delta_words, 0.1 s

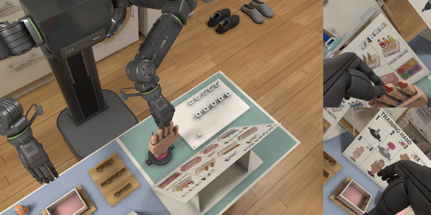R -311 835 317, 0 100 0, 62 0 -78, 81, tips 13 -10 103, 18 89 104, 3 90 105, -11 90 102, -24 88 86. L 29 828 452, 4 100 -4, -68 5 73, 0, tips 13 -33 105, 15 -43 106, 5 -37 57, -8 -34 51, -18 -34 46. Base. Camera 1880, 3 85 53, 100 -4 0

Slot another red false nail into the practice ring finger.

R right 0 tipaway 0 L right 1 down 4 near 2 tipaway 2 tipleft 1 open 1t501492498i500504499m500500500r500500500l500500500 B500500500
